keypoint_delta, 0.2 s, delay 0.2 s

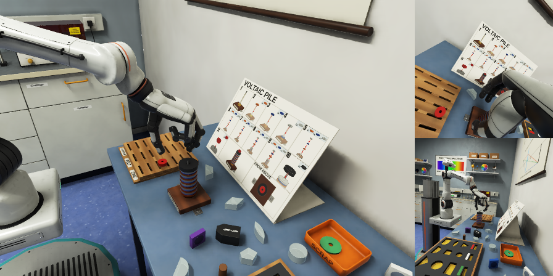R -85 427 658, 1 100 -1, 95 0 32, 60, tips 21 26 177, 34 107 178, 9 107 178, -14 57 94, -30 55 84. Camera 576, 1 52 86, 100 -2 0

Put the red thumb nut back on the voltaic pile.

R460552558500500496496501507t500500500r500500500l500500500
